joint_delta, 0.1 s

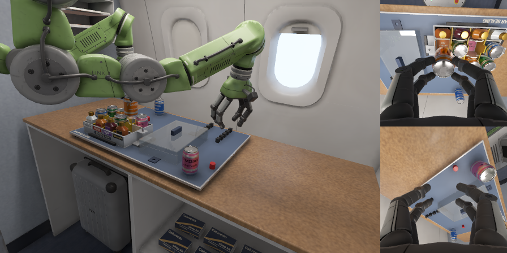R joints 31 -8 81 40 131 148 -52, 486 -387 187, 10 15 -98, -82 57 0, 50, tips 18 -33 147, 18 33 146, -18 33 146, -18 -33 147. L joints -31 -23 89 55 107 159 50, 434 4 210, 9 1 -100, -1 100 1, 31, tips 19 23 146, 18 -24 146, -18 -25 146, -18 25 146. Torso joints 759. Base. Camera -151 -629 435, 79 48 -38, 54 -84 5

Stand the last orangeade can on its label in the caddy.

R500495516482511486510501i500501500m500500500r500500500 L494493473522531473530485t499484495i501523492m501525491r501475491 T499 B500500500
